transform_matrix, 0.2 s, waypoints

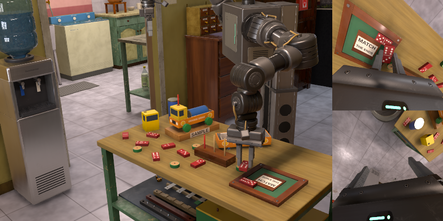R 517 -99 394, 0 0 -100, 0 100 0, 110. L 282 740 75, 0 1 -100, 84 -54 0, 25. Base. Camera 624 1819 666, -8 -94 -34, -99 10 -5
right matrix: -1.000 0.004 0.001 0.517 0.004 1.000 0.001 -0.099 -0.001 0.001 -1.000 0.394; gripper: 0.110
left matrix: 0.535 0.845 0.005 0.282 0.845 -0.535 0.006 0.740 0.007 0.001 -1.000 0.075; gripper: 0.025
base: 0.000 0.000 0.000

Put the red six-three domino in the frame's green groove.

right matrix: -1.000 0.004 0.002 0.517 0.004 1.000 0.002 -0.099 -0.002 0.002 -1.000 0.394
left matrix: 0.661 0.750 -0.003 0.264 0.750 -0.661 0.000 0.735 -0.002 -0.002 -1.000 0.070; gripper: 0.000
